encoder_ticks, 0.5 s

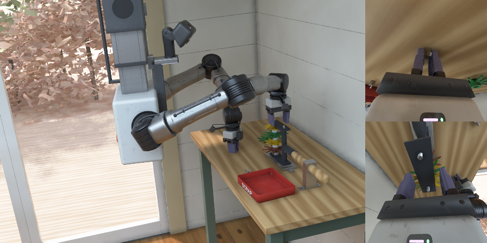R joints 115 13 -116 76 -60 78 -46, 592 -45 193, 0 0 -100, -98 -18 0, 56. L joints 108 28 -127 121 91 -58 48, 414 111 17, 0 0 -100, 64 77 0, 15. Torso joints 533. Base. Camera 112 -1828 868, 4 94 -33, 99 -7 -10
3359,2195,726,2911,1361,2939,1521,56,3281,2363,608,3422,3084,1386,2593,15,533,0,0,2048

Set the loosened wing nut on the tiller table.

3344,2194,721,2912,1350,2925,1525,16,3280,2362,608,3422,3082,1387,2595,40,533,0,0,2048
